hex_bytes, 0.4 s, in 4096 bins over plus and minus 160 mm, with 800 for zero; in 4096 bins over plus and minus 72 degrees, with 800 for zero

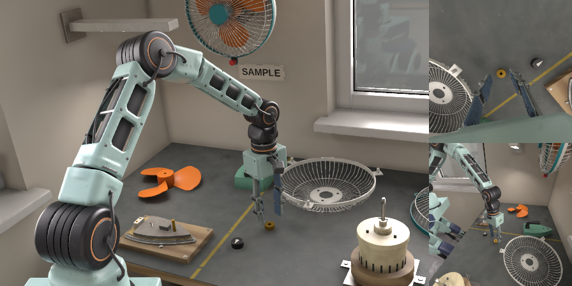R 60 737 1170, 0 100 0, -83 0 -56, 49. Camera 793, -5 41 91, 99 11 0

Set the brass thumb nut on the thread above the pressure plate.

7F27FF8407FB8017FAA5F
